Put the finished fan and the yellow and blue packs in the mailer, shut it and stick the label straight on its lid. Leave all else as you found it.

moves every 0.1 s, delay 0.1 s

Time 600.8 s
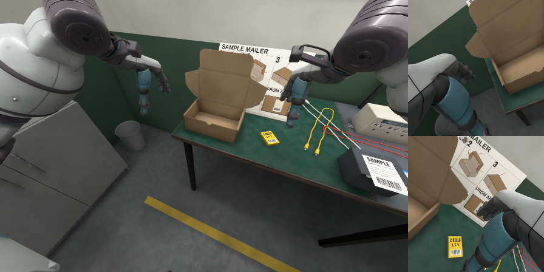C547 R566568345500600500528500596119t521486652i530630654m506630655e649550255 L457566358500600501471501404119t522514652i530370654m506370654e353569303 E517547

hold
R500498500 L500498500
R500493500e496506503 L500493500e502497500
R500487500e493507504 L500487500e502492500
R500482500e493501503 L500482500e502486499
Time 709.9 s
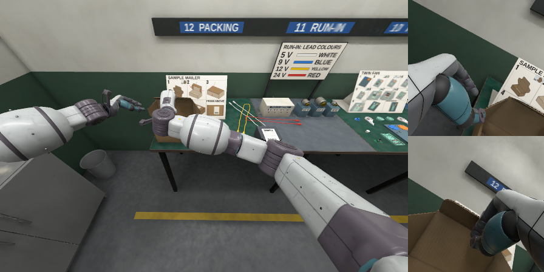C546 R454604413501571571501429571000t520549652i526566655m509555585e565601322 L410609415567558547557501418017t522468653i523416655m508446592e337562266 E500546

L515515512t499500500
L514513510500501500500t500495499i500506498m501500499
L513511507t500499500i500501500m500499501
L509507505t500498500i500502500m500499500
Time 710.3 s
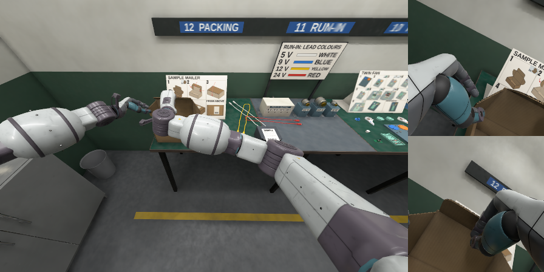C546 R454604413501571571501429571000t520549652i526566655m509555585e565601322 L417616420570558543552500415010t522464652i523421654m509446592e342566274 E500546

L505503503t501495499i501505499m500500497
Lt500501500i500499500m500500501
Lt500502501m500500501
Li499495501m500500502
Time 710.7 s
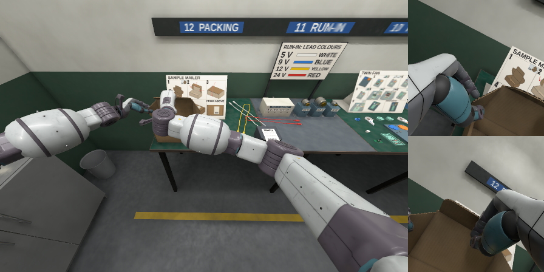C546 R454604413501571571501429571000t520549652i526566655m509555585e565601322 L418617421569558543552501415009t522463652i524422654m508446592e342567275 E500546

Lt500499501i500501501
Lt500495500i500503500
Lt500494500i500505500
Rt501503500 Lt500494500i501505500
Lt500495500i501504500
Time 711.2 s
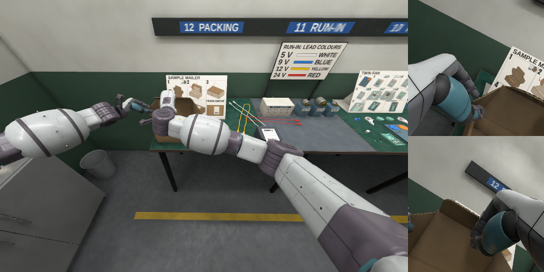C546 R454604413501571571501429571000t520549652i526566655m509555585e565601322 L418617421569558543553501415007t522461653i523422655m508446593e342567275 E500546

Lt500495500i501505500
Lt499495500i500505500
Rt501502499 Lt500495500i500505500
Lt500495500i500505500
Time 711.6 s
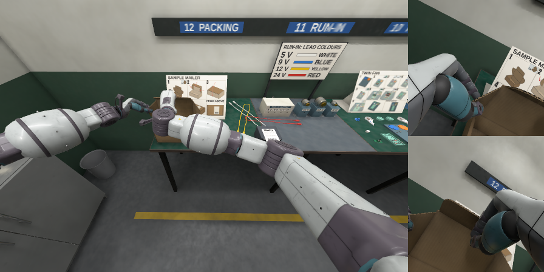C546 R454604413501571571501429571000t521550653i526566655m509555585e565601322 L418617421569558543553501415000t522455654i524428655m508446593e342567275 E500546

Lt500495500i501505500
Lt500495498i501505498m500500499
Lt501489496i502511496m500500496
Lt502484493i503516493
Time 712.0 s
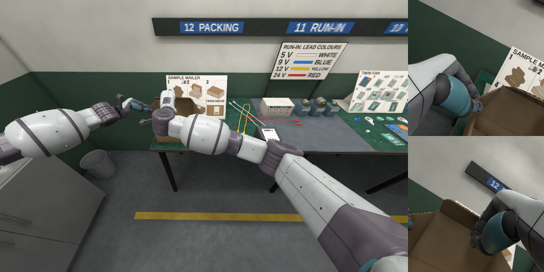C546 R454604413501571571501429571000t521550652i526566655m509555585e565601322 L418617421569558543553501415000t521452654i525431655m508446592e343567275 E500546

L500500500m500500496
Lt502484495i503517494m500500496
Lt501485495m500500496
Lm500500496
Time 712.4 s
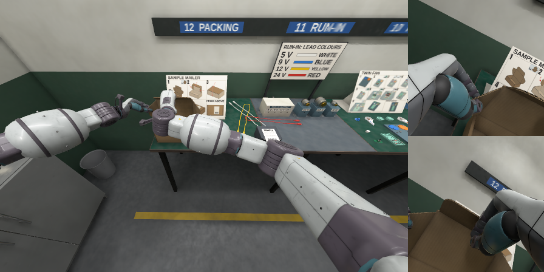C546 R454604413501570571501429570000t521550652i526566655m509555585e565601322 L418617421569558543553501415000t522451653i525432655m509446587e342567275 E500546

hold
Lm500500496
R500502497t501500500i500499500 L500500501500501500500
R500506490t501493501i499507501m500500503 L499499504500502500500m500500496
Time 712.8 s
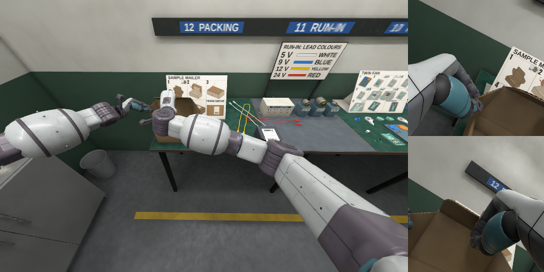C546 R454604413501570571501429570000t521550652i526566655m509555585e565601322 L418617421569558543553501415000t522451653i525432655m509446583e343567275 E500546

R501510482499500500500t500484501i498515501m499500506 L499498506500503500500e501489507
R501513477497500500500t500482501i497518500m499500507 L498497507500504500500m500499498
R500514478494500500500t500488500i498512499 L498497507500504500500
R501514485489500500500m500500502e500503497 L498498507500503500500
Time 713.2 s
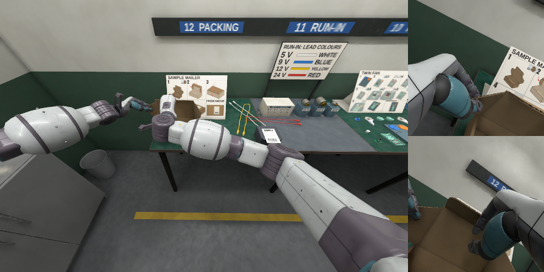C546 R454609404500573569501431573013t521534653i523582656m508554592e566606319 L418616423571557540549501413000t521450653i526433655m509445579e343563278 E500546

R502512492485500500500e498498501 L498498505500502500500
R502511495483500500500e496498502
R501513495482500500500e494500501 L499500500t504485495
R501511496482500500500t500501500e494498502
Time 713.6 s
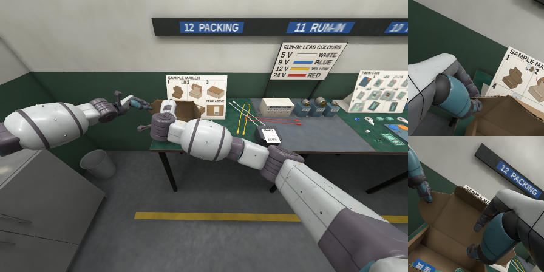C546 R455615400500584554501446584017t521532653i523584655m508554593e566606319 L417616425572558538547500411000t521450653i526433655m509445579e344561279 E500546

R502512496483500500500e494498502
R503513496483501500500e494499501
R503512496483501501500e493499501
R501511496484500501500
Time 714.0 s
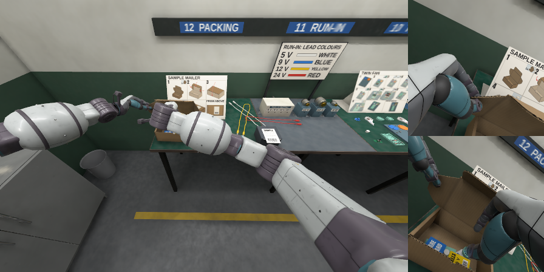C546 R456622397500596528501472596016t521532653i523584655m508554593e562606320 L417616425572557538547500412000t521450653i526433655m509445579e344561279 E500546

R501511496486499500500
R501507498490500500500
R501504499494500500500
hold
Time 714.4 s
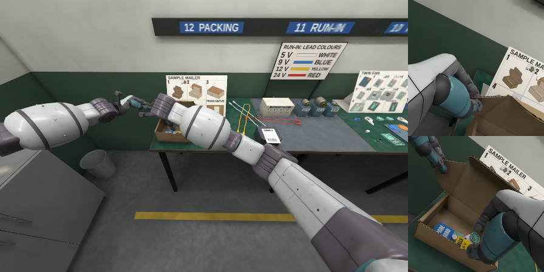C546 R456626395500600510501490600016t521532653i523584655m508554593e560606320 L417616425572557538547500412000t521450653i526433655m509445579e344561279 E500546

hold
hold
R501501501500497499500t500497500i499504500
R502502502501493498500t500493500i499508500
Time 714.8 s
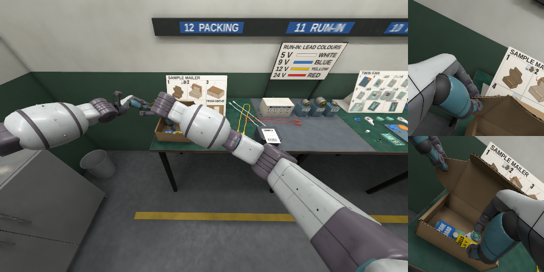C546 R456626395500600509500491600016t521532653i523584655m508554593e560606320 L417616425572557538547500412000t521450653i526433655m509445579e344561279 E500546

R503503503501490497500t500490500i498510500 Lt505485495
R503503504501488497500i499508500
R503502504501487497500
R503502504501486497500e515492503
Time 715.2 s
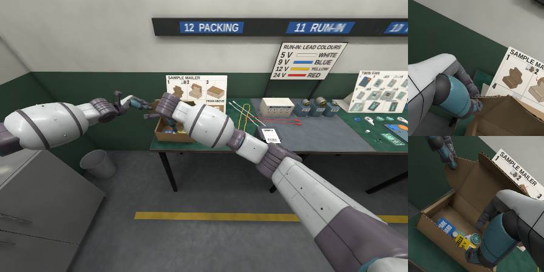C546 R457627397504599511481490598032t521523653i522595655m508554593e565604320 L417616425572557538547500412000t521450653i526433655m509445579e344561279 E500546

R503503504501486496500
R503504504501487496500i500499500
R503504504501487497500
R503502504501487497500
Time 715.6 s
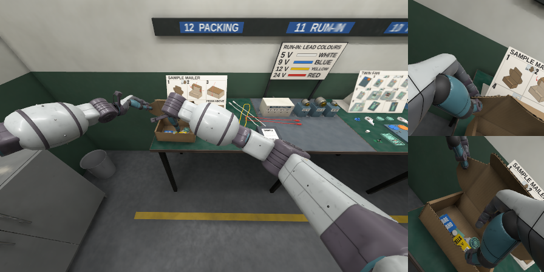C546 R459629399507599514461490591032t521522653i522595655m508554593e570601321 L417616425572557538547500412000t521450653i526433655m509445579e344561279 E500546

R503503503501486497500
R504503504501486497500
R504504504501487497500
R503503504501487497500e510491503
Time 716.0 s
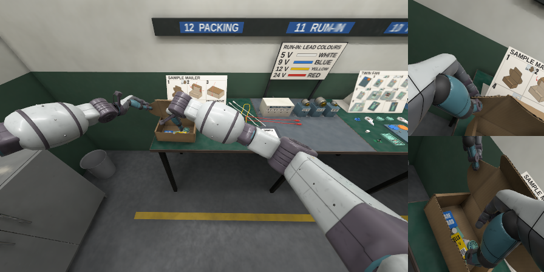C546 R460630401510598518442491581032t521522653i522595655m508554593e574598322 L417616425572557538547500412000t521450653i526433655m509445579e344561279 E500546

R503503504501487497500 Lt506485495
R503502504501487497500
R503504503501486497500
R503503504501486497500
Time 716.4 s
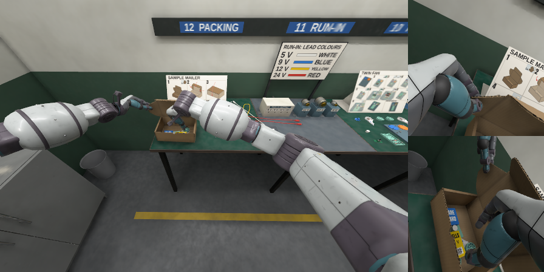C546 R461631402511597521429493570032t521522653i522595655m508554593e577595323 L417616425572557538547500412000t522450653i526433655m509445579e344561279 E500546

R504504505501487497500
R505507507501489497500
R507514510500492498500
R507517513500495499500
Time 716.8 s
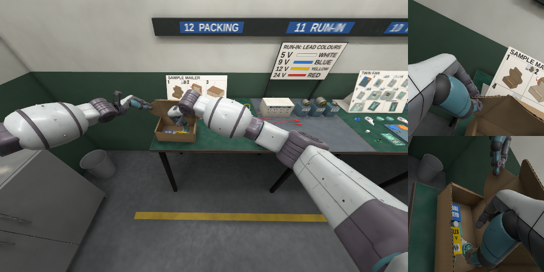C546 R463634405512596525417496555032t521522653i522595655m508554593e580592324 L417616425572557538547500412000t522450653i526433655m509445579e344561279 E500546

R507519514
R506518513
R505516511
R505513510e499500500
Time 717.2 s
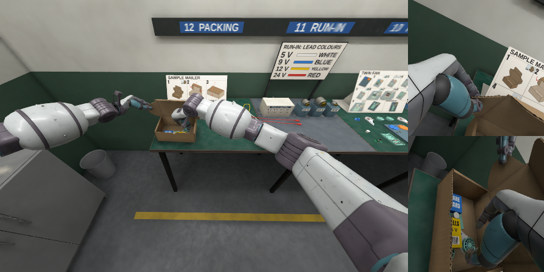C546 R466643411512596525415497553032t521522653i522595655m508554593e579594323 L417616425572558538547500412000t522450653i526433655m509445579e344561279 E500546

R503508506
hold
L500500500
hold
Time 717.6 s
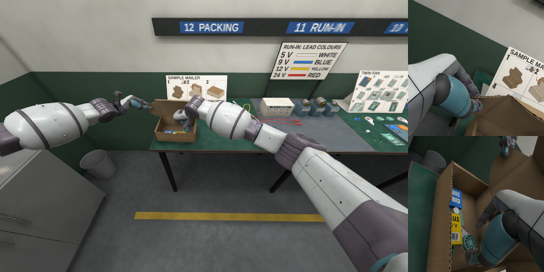C546 R467645413511596525415496553032t521522653i522595655m508554593e579594323 L417616425572557538547500412000t522450653i526433655m509445579e344561279 E500546

R501501501 Lt507486495
R502508503
R502516505
R502519505
R502518505
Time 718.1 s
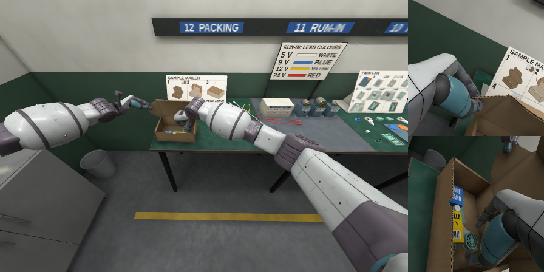C546 R467648414511596525415496553032t521522653i522595655m508554593e578595323 L417616425572557538547500412000t522450653i526433655m509445579e344561279 E500546

R502515504
R502512503
R501506502
R499502500
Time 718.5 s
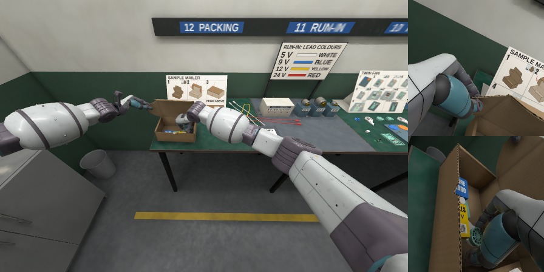C546 R468655416512596525415496553032t521522653i522595655m508554593e577598322 L417616425572558538547500412000t522450653i526433655m509445579e344561279 E500546

hold
hold
Rt500501500i500497500
Rt500505500i500494500
Ri500494500
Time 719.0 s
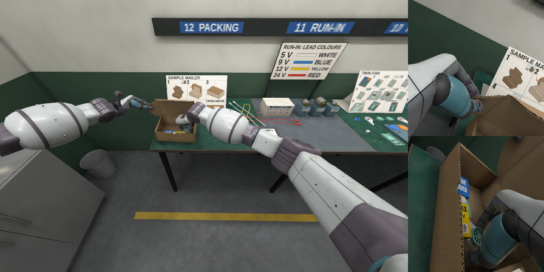C546 R468656416511596525415496553032t521522653i522595655m508554593e576598322 L417616425572557538547500412000t522450653i526433655m509445579e344561279 E500546

Rt500504500i500493500
Rt500504500i501493500
Ri501493500
Rt500504500i500498499
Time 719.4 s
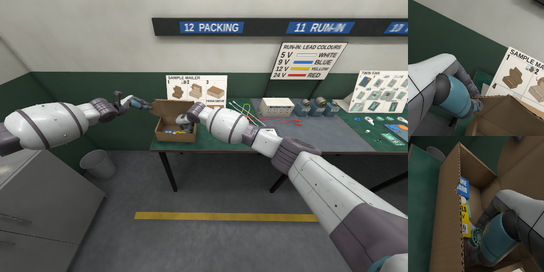C546 R468656416511596525415496553022t521528653i522587655m508554593e576598322 L417616425572557538547500412000t522450653i526433655m509445579e344561279 E500546

Rt500499500i500496499
Rt500504499i501492498m500500499
Rt501508498i502488498m500499496
Rt501512498i502486497
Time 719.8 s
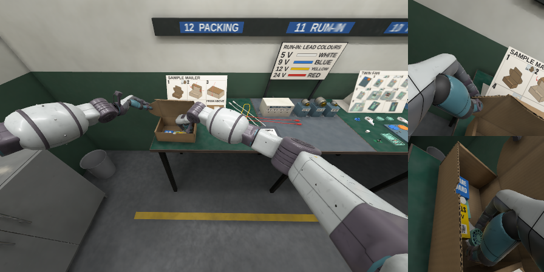C546 R468656416511596525415496553020t521528653i523584655m508554591e576598322 L417616425572557538547500412000t522450653i526433655m509445579e344561279 E500546

Rm500500496
Rt500510498i501490498m500500496
Rt500506499i501493499m500500496
Rt500505499i501495499m500500496
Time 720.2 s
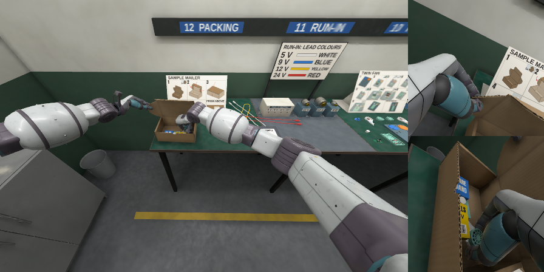C546 R468656416511596525415496553020t521529653i523584655m509554587e576598322 L417616425572557538547500412000t522450653i526433655m509445579e344561279 E500546

Ri501494499m500500496
R501500501500501500500m500501497
R501500502500503500500
R501499503500504500500
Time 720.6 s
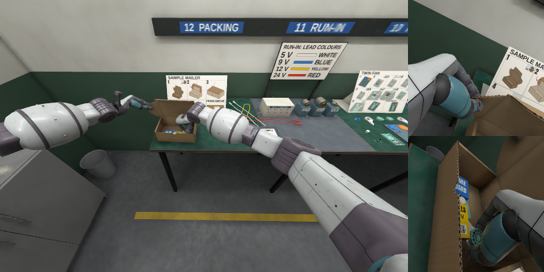C546 R468656416512596525416496554020t521528653i523584655m509554582e576598322 L417616425572557538547500412000t522450653i526433655m509445579e344561279 E500546

R501500503500503500500
R501500503500503500500
R501500503500504499500
R501500503500504499500
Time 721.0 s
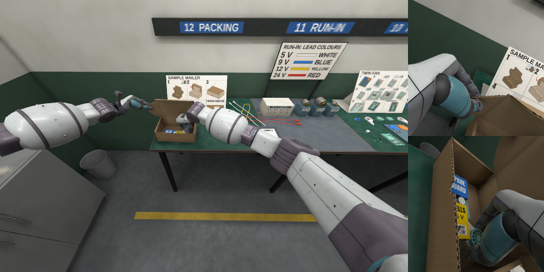C546 R469656418513596524419496559021t521528653i523584655m509555582e575599322 L417616425572557538547500412000t522450653i526433655m509445579e344561279 E500546

R501500504500504500500
R501500503500504500500
R501499503500503500500
R501499503500503500500
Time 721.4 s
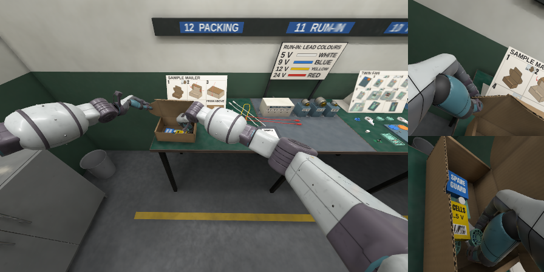C546 R469656419515596523422497563021t521528653i523584655m509555582e574599322 L417616425572557538547500412000t522450653i526433655m509445579e344561279 E500546

R501500503500503500500
hold
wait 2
Rt501503500i500497500
Rt500499500i500499500
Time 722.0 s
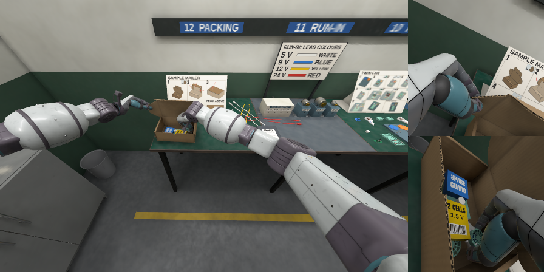C546 R470656420515596523424496565021t521527653i523584655m509555582e573599322 L417616425572557538547500412000t522450653i526433655m509445579e344561279 E500546

Ri500501500
hold
Rt500499500i500501500
Ri500502500
Rt500495500i499506500m500500501
Ri499507500m500499505
Rt501497500m500500507
Rt501501500m500500507
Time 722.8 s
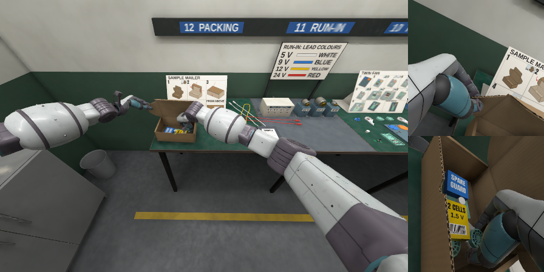C546 R470656420515596523424497565030t521522653i522591655m509554585e573599322 L417616425572557538547500412000t522450653i526433655m509445579e344561279 E500546

Rm500500506
Rm500500503
Rm500500502
hold
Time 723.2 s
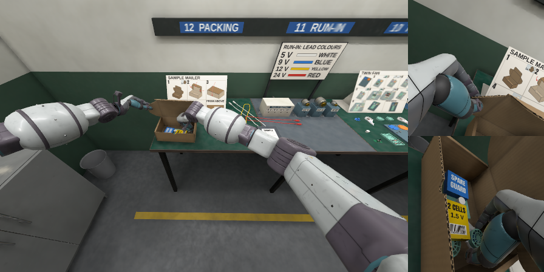C546 R470656420515596523424497565029t521524653i522593655m509554592e573599322 L417616425572557538547500412000t522450653i526433655m509445579e344561279 E500546

Ri500499499m500500501
hold
R499495499
R498487497
R496478492e505491504
R494472486e507490504
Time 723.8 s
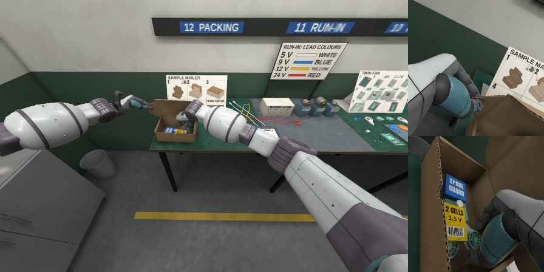C546 R469652419515596523424496565029t521524653i522592654m509554593e573598322 L417616425572557538547500412000t522450653i526433655m509445579e344561279 E500546

R492468478e508492503
R489467470e508494502
R491466466500502501500e510496500
R495467467499505504500e513499497
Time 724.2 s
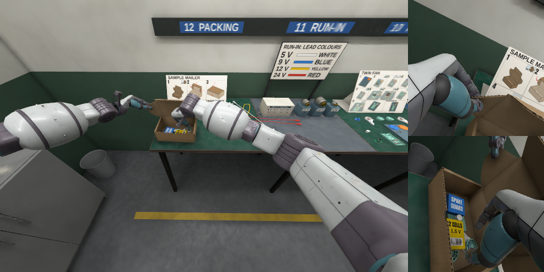C546 R465636406515596523425495566029t521524653i522592654m509554593e579595323 L417616425572557538547500412000t522450653i526433655m509445579e344561279 E500546

R503474474499508508500
R511483483498511511500
R517490490498513512500
R518492493498513513500
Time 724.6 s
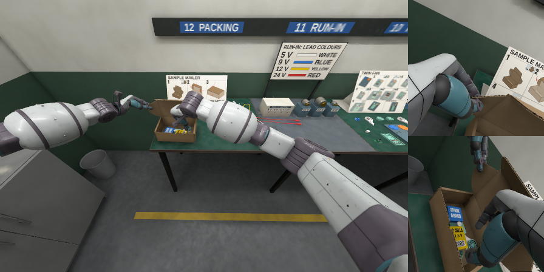C546 R468628398505598521435487575029t521524653i522592654m509554593e584597320 L417616425572557538547500412000t522450653i526433655m509445579e344561279 E500546

R517492492499513513500
R516492492499513513500
R517492491499513513500
R517492491499513512500
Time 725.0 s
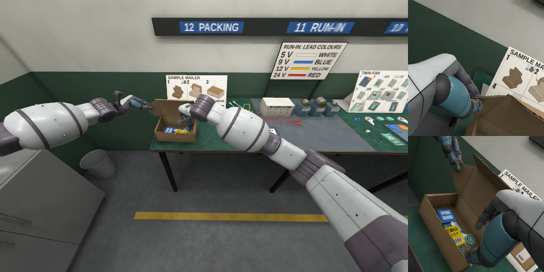C546 R474624395489597520455478586029t521524653i522592654m509554593e592605312 L417616425572557538547500412000t522450653i526433655m509445579e344561279 E500546

R517492492499513512500e514514482
R516492492499513513500e513514482
R516492492499513513500
R516493491499513512500
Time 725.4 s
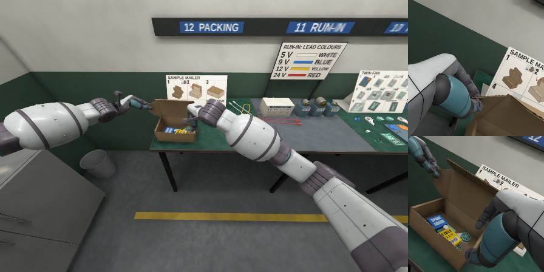C546 R481620391474594521477473593029t521524653i522592654m509554593e599611304 L417616425572557538547500412000t522450653i526433655m509445579e344561279 E500546

R516492492499513512500
R516492494499513512500
R515492498499513512500
R513493502500513512500
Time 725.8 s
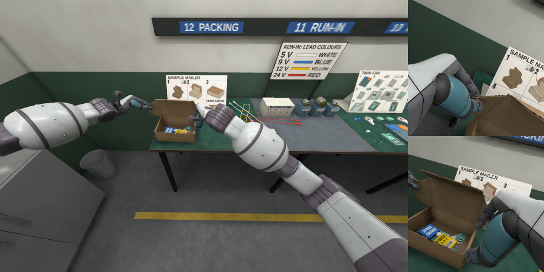C546 R488615389460588527505473596029t521524653i522592654m509554593e602621293 L417616425572557538547500412000t522450653i526433655m509445579e344561279 E500546

R512493506500513513500
R511493509499513513500
R511493510499513512500e492511491
R511493510499513512500
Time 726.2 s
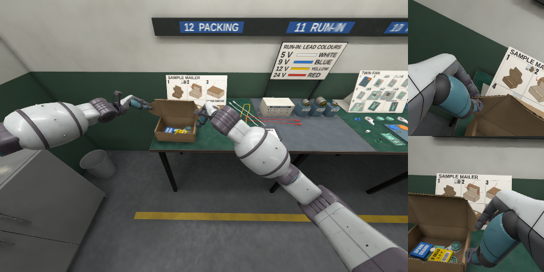C546 R493612392450580533525477594029t521524653i522592654m509554593e600626289 L417616425572557538547500412000t522450653i526433655m509445579e344561279 E500546

R511493511500513512500
R510494511500513512500
R510493511499513513500
R511493510499513513500
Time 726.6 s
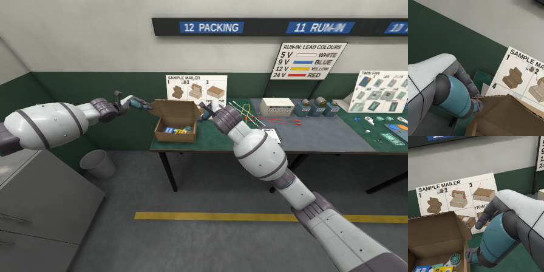C546 R498608398442569544549486586029t521524653i522592654m509554593e593633285 L417616425572557538547500412000t522450653i526433655m509445579e344561279 E500546

R510493510500513512500e483511495
R509493510500513511500e483509497
R508493508500511510500
R505495506500508507500
